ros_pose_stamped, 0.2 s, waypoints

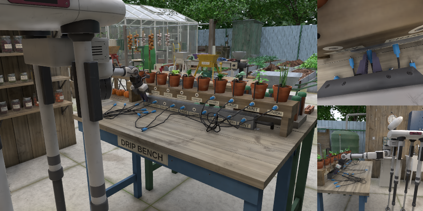R 841 352 56, 48 1 -88, 2 -100 0, 13. Base. Camera -272 -781 438, 71 65 -26, 67 -74 -1
pose: {position: {x: 0.8414, y: 0.3520, z: 0.0556}, orientation: {x: -0.969, y: -0.008, z: -0.248, w: 0.004}}
gripper: {position: 0.0132}
base: {forward: 0.0000, left: 0.0000, turn_left: 0.000}

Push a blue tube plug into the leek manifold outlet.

pose: {position: {x: 0.8576, y: 0.3527, z: 0.0544}, orientation: {x: -0.966, y: -0.010, z: -0.260, w: 0.007}}
gripper: {position: 0.0003}
